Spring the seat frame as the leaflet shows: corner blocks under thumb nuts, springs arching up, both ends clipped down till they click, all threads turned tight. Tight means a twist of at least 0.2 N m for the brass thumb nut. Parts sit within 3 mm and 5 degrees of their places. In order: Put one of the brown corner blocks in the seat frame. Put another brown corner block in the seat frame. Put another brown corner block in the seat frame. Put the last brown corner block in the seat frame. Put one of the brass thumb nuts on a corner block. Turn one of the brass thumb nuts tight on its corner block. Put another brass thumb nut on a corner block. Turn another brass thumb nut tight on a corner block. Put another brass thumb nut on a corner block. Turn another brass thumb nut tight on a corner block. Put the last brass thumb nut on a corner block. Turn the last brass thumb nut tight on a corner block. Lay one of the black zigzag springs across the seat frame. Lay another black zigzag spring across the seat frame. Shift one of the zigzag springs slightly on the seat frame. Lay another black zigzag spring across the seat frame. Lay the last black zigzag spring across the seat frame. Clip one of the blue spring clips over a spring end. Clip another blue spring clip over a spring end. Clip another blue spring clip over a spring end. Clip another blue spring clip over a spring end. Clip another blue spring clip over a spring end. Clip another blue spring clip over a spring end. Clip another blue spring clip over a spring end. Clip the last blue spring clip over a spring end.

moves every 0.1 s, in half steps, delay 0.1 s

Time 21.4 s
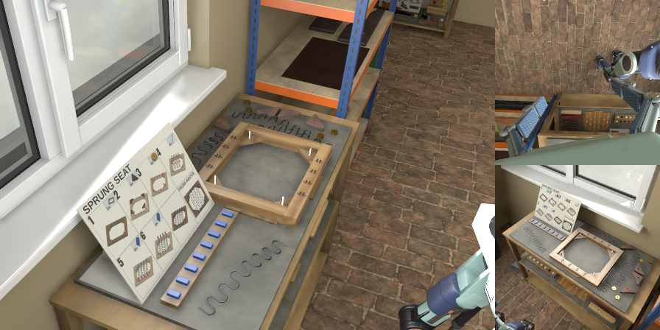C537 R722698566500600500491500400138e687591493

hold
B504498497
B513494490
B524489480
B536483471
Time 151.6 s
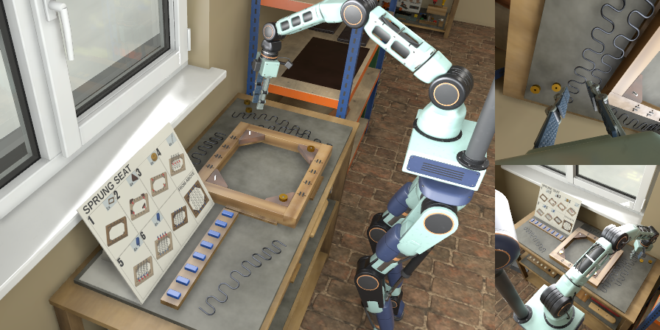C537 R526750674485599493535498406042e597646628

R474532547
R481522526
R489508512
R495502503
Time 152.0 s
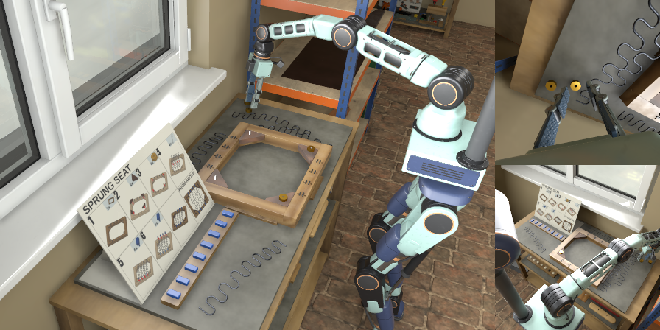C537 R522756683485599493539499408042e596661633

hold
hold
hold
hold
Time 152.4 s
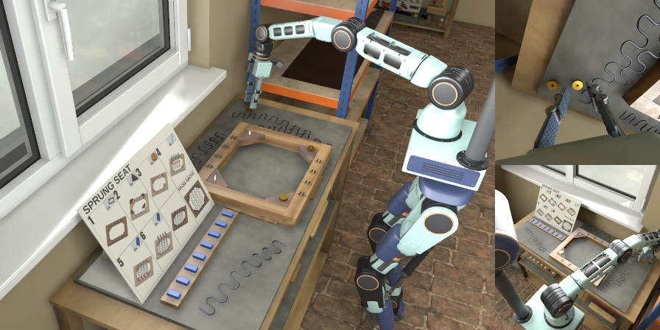C537 R521756683484599493538500408042e596661633

R498498501
hold
hold
hold
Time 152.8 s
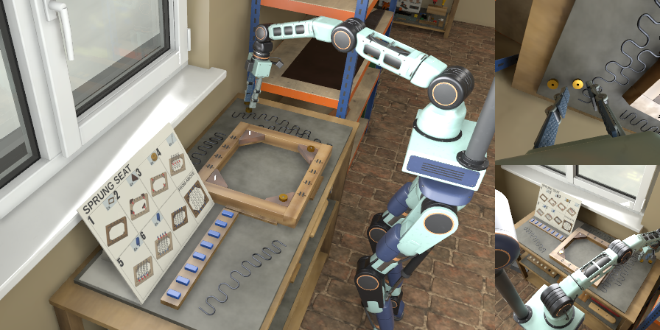C537 R521756684484599494538500408042e596662633

R500510498
R499520498498500501500
R497528497
R498528500
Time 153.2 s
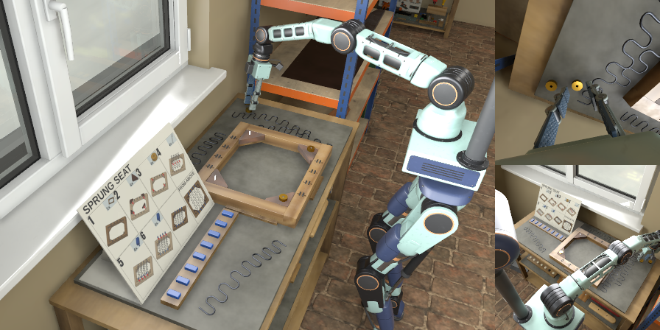C537 R521759683484598493538499408042e596663633

R497524497
R497518497
R496510499
hold
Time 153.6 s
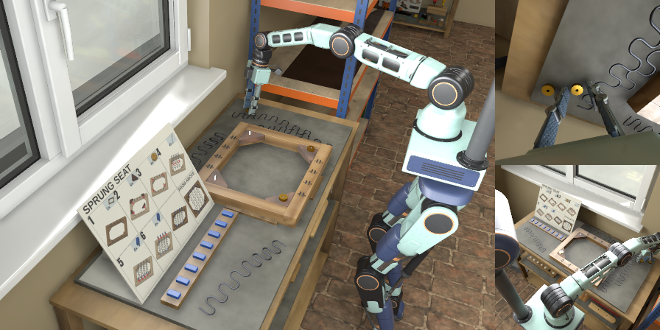C537 R521763683484598492538499408042e595667633

hold
R502500500500498500478
hold
R500500500
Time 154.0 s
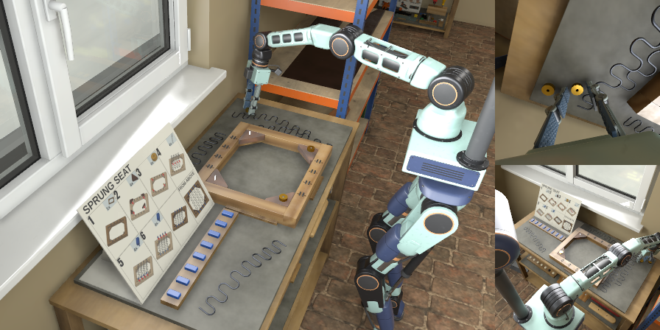C537 R520763683484598492539499408040e595668633

hold
hold
hold
R500500500500500500492
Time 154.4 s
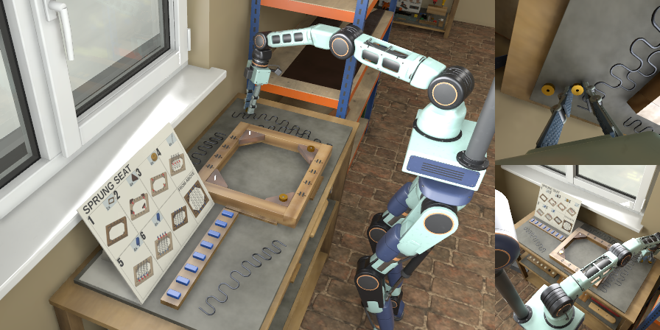C537 R520763683484598492539499408026e595668634

hold
hold
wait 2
R500488498
R504470493
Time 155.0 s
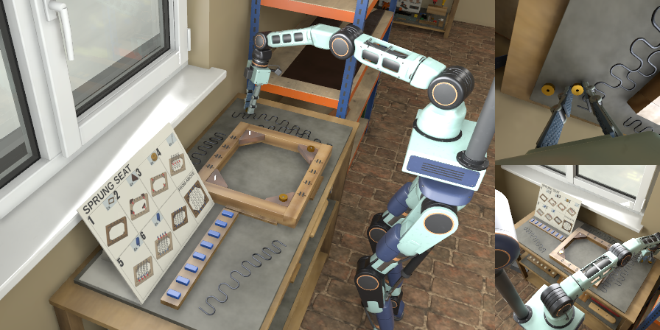C537 R520763683484598492539499408026e595667633

R515448475
R524434453500498500500
R522434423500484500500
R513446400500464498500
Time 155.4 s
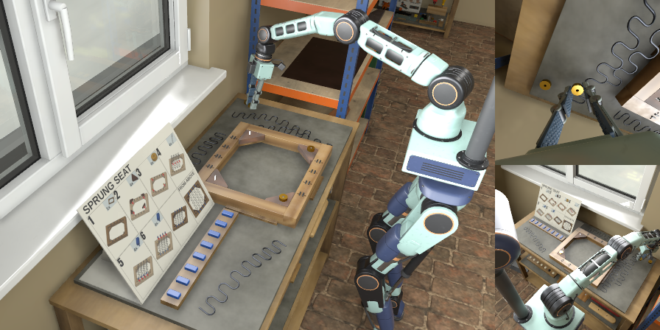C537 R523754677483598493539500408026e597650630

R502466389501448496500
R493482383499440498500
R486494383499436498500e488478460
R484498384500434498500
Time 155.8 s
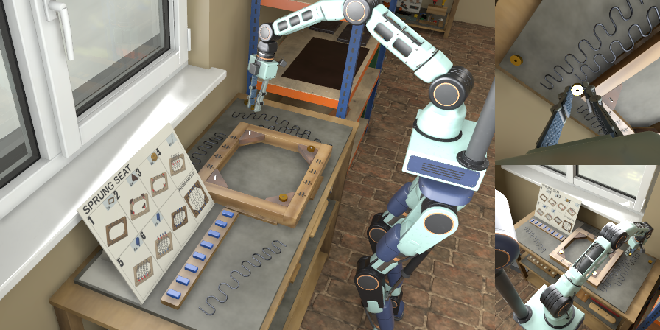C537 R524745651487598487573500431026e598632618

R485502395500440498500
R486506416500452500500
R491514446498468500500
R495518470498484500500
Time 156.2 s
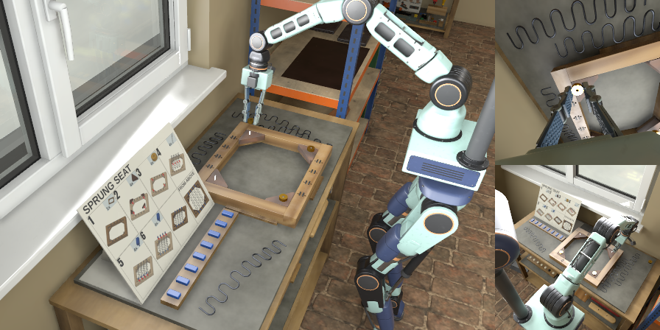C537 R521746630494599484594500467026e595632612

R499512489498494500500
R500504498
hold
hold
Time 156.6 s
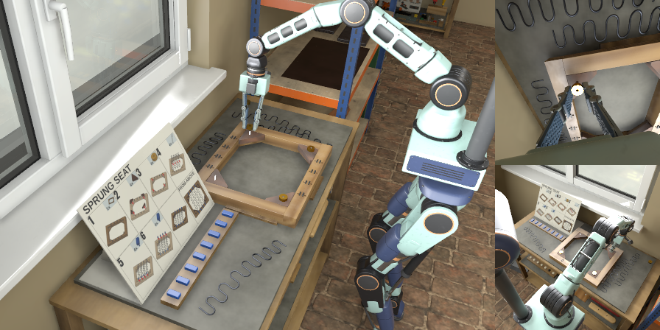C537 R520748628495599483596500471026e594633612

hold
hold
R502500500
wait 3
R500502500
R500506500
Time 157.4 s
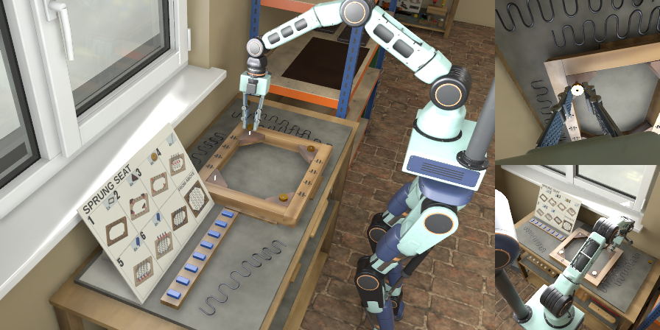C537 R521748628495599483596500471026e594633612

R500510500500498502500
R500512500
R500512500
R500512500
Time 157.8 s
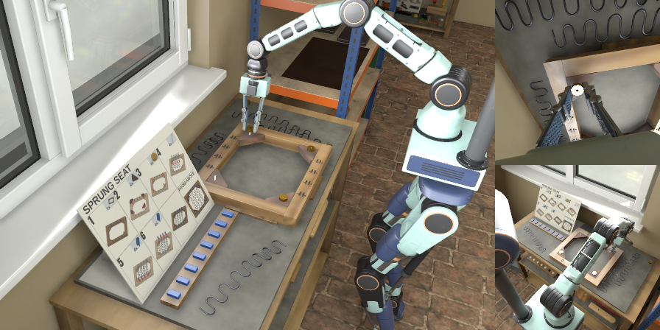C537 R521751628495598483596500472026e594634613

R500510500
R500510500
R500510500
R500500500
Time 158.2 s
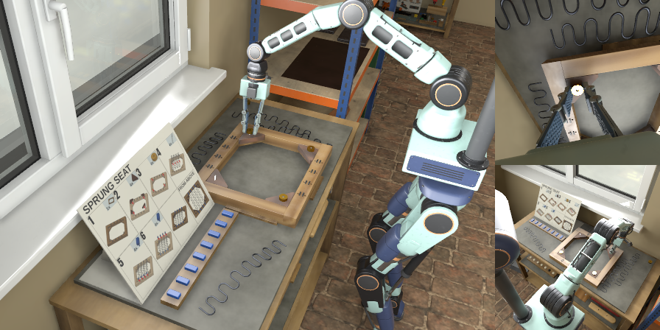C537 R521752628495598483596500472026e593635613

hold
hold
hold
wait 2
R500500502500500500512
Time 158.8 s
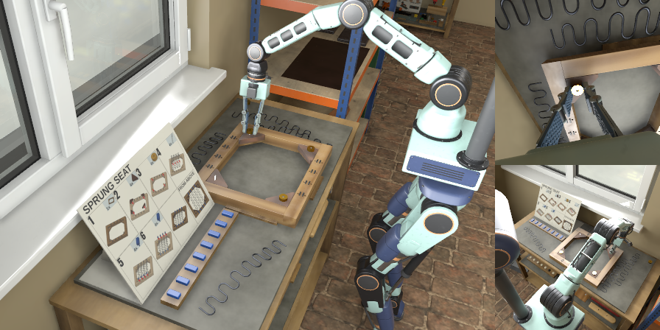C537 R521752628495598483596500472026e593635613

hold
hold
hold
hold
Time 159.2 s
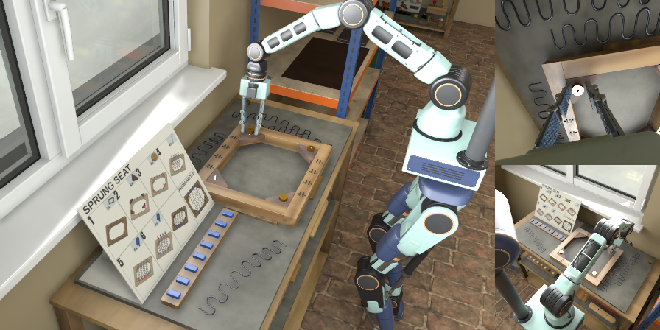C537 R521752628495598483596500472038e593635613

hold
R498498500502486499500
R498498500507470498500
R499498498509458498500
R500496498511448499500
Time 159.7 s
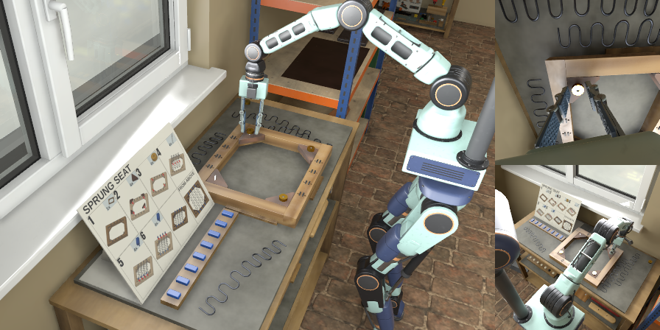C537 R520752628499599486600500492038e592636612

R500496498510444501500
R499498498512442503500
R499500498512444503500
R500502498510446502500
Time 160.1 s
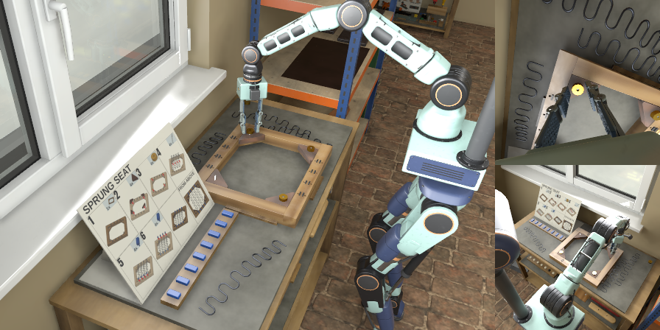C537 R520751627501600494596500530038e592636611

R502504500508454502500
R500502500507466504500
R500500498503482503500
hold
